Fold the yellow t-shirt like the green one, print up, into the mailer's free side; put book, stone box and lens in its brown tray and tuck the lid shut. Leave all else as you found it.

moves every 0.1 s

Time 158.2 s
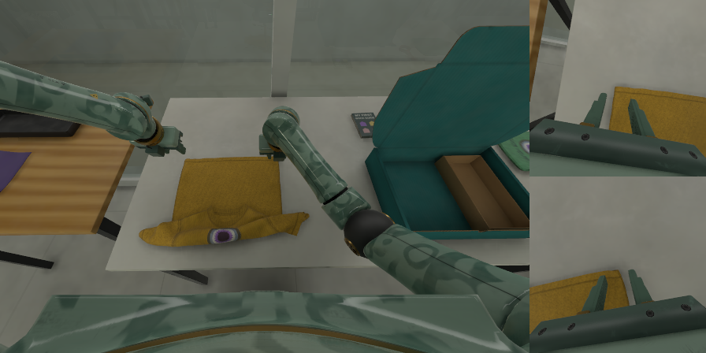C558 R511637354500594535600499501038e552599277 L432621348502593537600500497039e396521291 E500557

L500481500e498489495
Le500497499
R500500500 L500499500
hold
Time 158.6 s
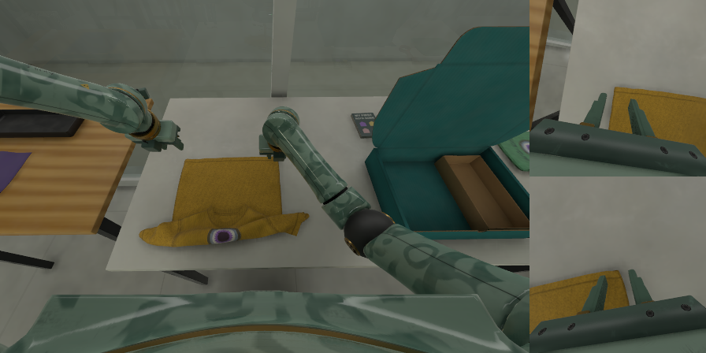C558 R511637354500594535600499501038e552599277 L432618348501593537600500497039e395518289 E500557

hold
L499500499500499500500
L495499500500498500500
L489496500500497499500
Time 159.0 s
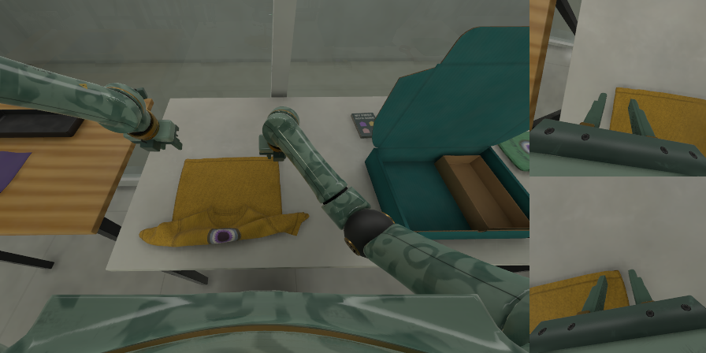C558 R511637354500594535600499501038e552599277 L430618348501593537600500499039e395518289 E500557

L483494500501495498500
L477494499501493497500
L472493498501492497500
L468492497502491496500
